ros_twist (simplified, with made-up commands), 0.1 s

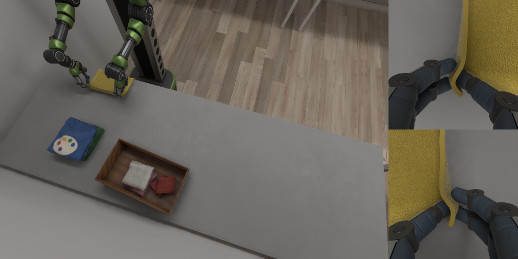R 443 -114 829, 36 26 -90, 93 0 37, 0, tips 0 -7 147, 12 6 148, -12 5 148. L 444 117 829, 36 -26 -90, -93 0 -37, 0, tips 0 9 146, 12 -5 148, -12 -6 146. Base. Camera 887 732 1835, -33 -9 -94, -28 96 1

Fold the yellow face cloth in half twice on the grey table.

right_twist: {linear: {x: 0.080, y: -0.001, z: -0.007}, angular: {x: -0.01, y: 0.11, z: 0.00}}
right_gripper: {position: 0.000}
right_thumb: {thumb_x: 0.000, thumb_y: 0.000, thumb_z: 0.000}
right_index: {index_x: 0.000, index_y: 0.000, index_z: 0.000}
right_middle: {middle_x: 0.000, middle_y: 0.000, middle_z: 0.000}
left_twist: {linear: {x: 0.083, y: 0.000, z: -0.005}, angular: {x: 0.01, y: 0.13, z: 0.00}}
left_gripper: {position: 0.000}
left_thumb: {thumb_x: 0.000, thumb_y: 0.000, thumb_z: 0.000}
left_index: {index_x: 0.000, index_y: 0.000, index_z: 0.000}
left_middle: {middle_x: 0.000, middle_y: 0.000, middle_z: 0.000}
cmd_vel: {linear: {x: 0.000, y: 0.000}, angular: {z: 0.00}}
